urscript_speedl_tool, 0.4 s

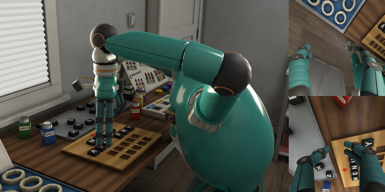R -134 526 1330, 0 100 -1, 78 0 -62, 35, tips 0 -26 145, 12 26 147, -12 26 146. L -91 348 749, 0 100 0, -2 0 100, 126, tips 0 75 145, 12 -74 147, -12 -74 147. Base. Camera 606, 1 32 95, 100 -2 0

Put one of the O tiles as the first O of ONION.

speedl(in_tool([0.025, -0.299, -0.002, -0.01, 0.01, 0.63]), a=5) # right
rq_move(184) # right
set_thumb([0.000, 0.003, 0.003]) # right
set_index([0.000, -0.004, -0.003]) # right
set_middle([0.000, -0.003, 0.002]) # right
speedl(in_tool([0.000, 0.000, 0.000, 0.00, 0.00, 0.00]), a=5) # left
rq_move(0) # left
set_thumb([0.000, 0.000, 0.000]) # left
set_index([0.000, 0.000, 0.000]) # left
set_middle([0.000, 0.000, 0.000]) # left
set_base([0.000, 0.000, 0.000])
